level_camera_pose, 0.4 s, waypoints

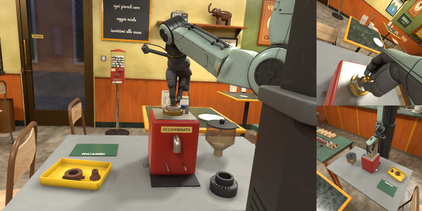R 67 139 792, 0 100 0, 35 0 94, 14, tips 17 40 148, 31 73 149, 7 71 149, -14 52 68. Camera 418, 1 21 98, 100 -5 0
R517535448500600500535500594014t500500500i500500500m500500500r500500500

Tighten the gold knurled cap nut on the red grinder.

R517535448500600500572500570001t510526490i497488495m500492496
